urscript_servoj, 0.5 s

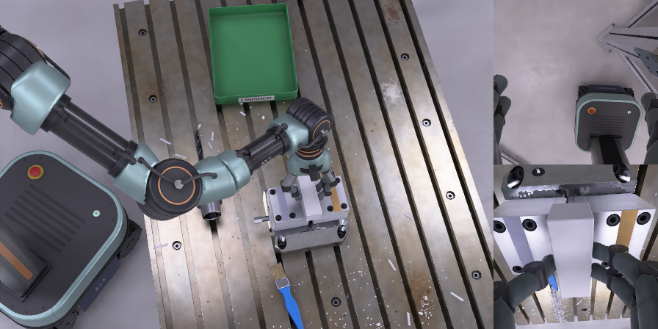R joints -5 64 73 53 -83 31, 339 -689 164, -16 -21 -97, 72 -70 4, 27, tips 0 -25 145, 12 20 146, -12 20 146. L joints 24 0 79 0 -103 90, 545 237 142, 0 0 -100, 0 -100 0, 126, tips 0 75 145, 12 -74 147, -12 -74 147. Torso joints 728. Camera -219 -893 1630, 33 22 -92, 56 -83 0
servoj([-0.0936, 1.1253, 1.2659, 0.9211, -1.4470, 0.5398]) # right
rq_move(199) # right
set_thumb([0.000, -0.025, 0.145]) # right
set_index([0.012, 0.020, 0.146]) # right
set_middle([-0.012, 0.020, 0.146]) # right
servoj([0.4231, 0.0009, 1.3828, 0.0000, -1.8056, 1.5705]) # left
rq_move(0) # left
set_thumb([0.000, 0.075, 0.145]) # left
set_index([0.012, -0.074, 0.147]) # left
set_middle([-0.012, -0.074, 0.147]) # left
set_torso([0.728])

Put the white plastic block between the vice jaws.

servoj([-0.0450, 1.0787, 1.2189, 0.8734, -1.4639, 0.4993]) # right
rq_move(229) # right
set_thumb([0.000, 0.005, 0.131]) # right
set_index([0.012, -0.003, 0.137]) # right
set_middle([-0.012, -0.003, 0.137]) # right
